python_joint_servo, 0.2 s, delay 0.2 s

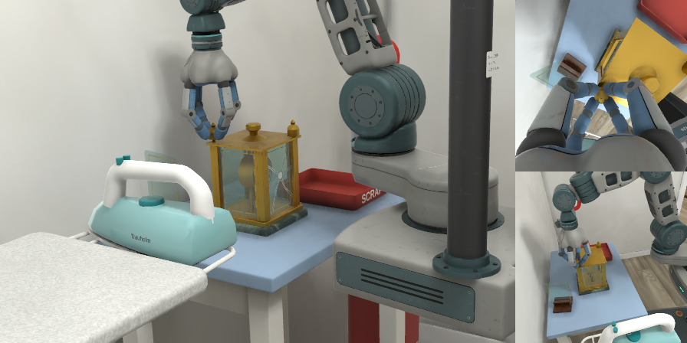R joints 14 -21 15 97 1 69 -166, 598 -1 197, -1 -1 -100, -99 15 1, 18, tips 0 -18 156, 19 0 157, 0 19 158, -18 0 157. Torso joints 555. Base. Camera -613 1124 560, 67 -69 -26, -72 -69 -4
arm.servo_j([0.251, -0.363, 0.260, 1.687, 0.014, 1.204, -2.889])
arm.gripper.move(0.018)
arm.move_thumb(0.000, -0.018, 0.156)
arm.move_index(0.019, 0.000, 0.157)
arm.move_middle(0.000, 0.019, 0.158)
arm.move_ring(-0.018, 0.000, 0.157)
torso.move(0.555)
base.move(0.000, 0.000, 0.000)

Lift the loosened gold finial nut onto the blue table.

arm.servo_j([0.249, -0.361, 0.251, 1.672, 0.014, 1.225, -2.892])
arm.gripper.move(0.004)
arm.move_thumb(0.000, -0.009, 0.152)
arm.move_index(0.001, 0.000, 0.147)
arm.move_middle(0.000, 0.000, 0.148)
arm.move_ring(-0.002, 0.000, 0.148)
base.move(0.000, 0.000, -0.001)
